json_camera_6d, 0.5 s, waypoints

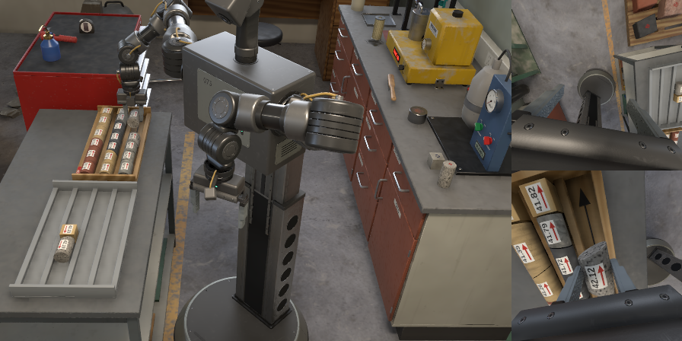R -491 -215 2227, -5 79 61, 100 2 5, 47. L -89 105 1313, -5 79 61, -92 -28 28, 110. Base. Camera 2128, 5 -79 -61
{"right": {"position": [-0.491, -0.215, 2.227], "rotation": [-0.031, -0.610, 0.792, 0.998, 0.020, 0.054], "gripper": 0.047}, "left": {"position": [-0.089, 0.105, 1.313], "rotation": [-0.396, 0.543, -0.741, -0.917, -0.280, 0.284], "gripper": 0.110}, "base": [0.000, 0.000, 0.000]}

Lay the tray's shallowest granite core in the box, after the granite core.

{"right": {"position": [-0.493, -0.187, 2.247], "rotation": [-0.034, -0.608, 0.793, 0.998, 0.027, 0.064], "gripper": 0.029}, "left": {"position": [-0.089, 0.105, 1.313], "rotation": [-0.410, 0.540, -0.735, -0.910, -0.290, 0.295], "gripper": 0.110}, "base": [0.000, 0.000, 0.000]}
